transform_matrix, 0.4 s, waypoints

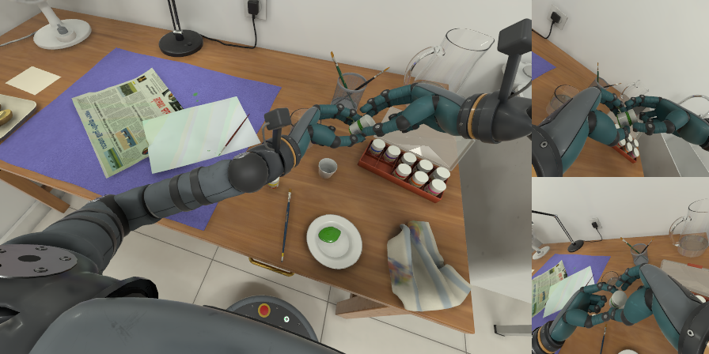R 473 -53 970, -15 77 -62, 99 6 -16, 43, tips 15 18 125, 23 75 125, 6 76 125, -10 39 63, -22 39 57. L 465 -35 949, 33 -93 -17, -94 -34 0, 24, tips 15 -27 124, 24 -65 125, 6 -66 125, -10 -43 56, -22 -42 51. Camera 120 22 1280, 50 17 -85, 32 -95 0
right matrix: 0.089 0.985 -0.147 0.473 0.634 0.058 0.771 -0.053 0.768 -0.162 -0.619 0.970; gripper: 0.043; thumb: 0.015 0.018 0.125; index: 0.023 0.075 0.125; middle: 0.006 0.076 0.125; ring: -0.010 0.039 0.063; little: -0.022 0.039 0.057
left matrix: 0.060 -0.942 0.330 0.465 -0.156 -0.335 -0.929 -0.035 0.986 0.004 -0.167 0.949; gripper: 0.024; thumb: 0.015 -0.027 0.124; index: 0.024 -0.065 0.125; middle: 0.006 -0.066 0.125; ring: -0.010 -0.043 0.056; little: -0.022 -0.042 0.051

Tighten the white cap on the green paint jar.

right matrix: 0.119 0.977 -0.176 0.472 0.724 0.035 0.689 -0.054 0.679 -0.210 -0.704 0.970; thumb: 0.015 0.018 0.124; index: 0.023 0.076 0.125; middle: 0.006 0.075 0.125; ring: -0.010 0.040 0.066; little: -0.021 0.039 0.059
left gripper: 0.009; thumb: 0.016 -0.043 0.119; index: 0.023 -0.057 0.123; middle: 0.006 -0.057 0.122; little: -0.021 -0.041 0.052
